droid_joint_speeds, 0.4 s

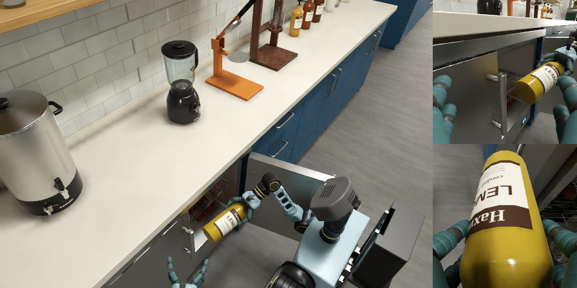R joints 20 -2 -19 127 42 -98 47, 433 29 696, 31 76 -58, 94 -16 29, 72, tips 19 -42 131, 19 46 131, -19 44 131, -19 -41 131. L joints -4 34 51 115 -63 87 -136, 400 358 802, 59 -80 -7, -81 -59 -3, 112, tips 19 66 131, 19 -66 131, -19 -66 131, -19 66 131. Torso joints 345. Camera 3 690 1871, 46 -57 -69, -77 -63 0

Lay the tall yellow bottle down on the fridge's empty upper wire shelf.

[0.00, 0.00, 0.00, 0.00, 0.00, 0.00, 0.00, 0.49, 0.000, 0.000, 0.000, 0.000, 0.000, 0.000, 0.000, 0.000, 0.000, 0.000, 0.000, 0.000, 0.01, 0.00, 0.00, 0.01, 0.00, 0.00, 0.01, 0.00, 0.000, 0.000, 0.000, 0.000, 0.000, 0.000, 0.000, 0.000, 0.000, 0.000, 0.000, 0.000, -0.095]
